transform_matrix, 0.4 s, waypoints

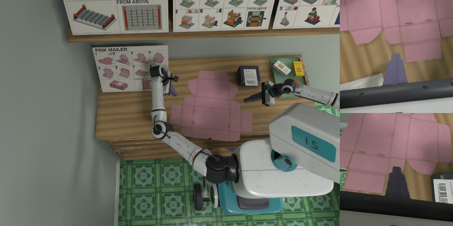R 480 -37 893, 8 57 -82, 99 -13 0, 0. L 534 380 892, -5 -38 -92, -99 13 0, 0. Base. Camera -82 432 2203, 36 -1 -93, -3 -100 0
right matrix: 0.106 0.991 0.077 0.480 0.810 -0.131 0.571 -0.037 0.576 0.002 -0.817 0.893; gripper: 0.000
left matrix: -0.124 -0.991 -0.048 0.534 -0.916 0.133 -0.378 0.380 0.381 -0.003 -0.924 0.892; gripper: 0.000
base: 0.000 0.000 0.000

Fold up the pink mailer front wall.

right matrix: 0.115 0.990 0.075 0.465 0.811 -0.138 0.568 -0.058 0.573 -0.004 -0.819 0.813
left matrix: -0.129 -0.990 -0.057 0.524 -0.915 0.141 -0.377 0.358 0.382 0.004 -0.924 0.812
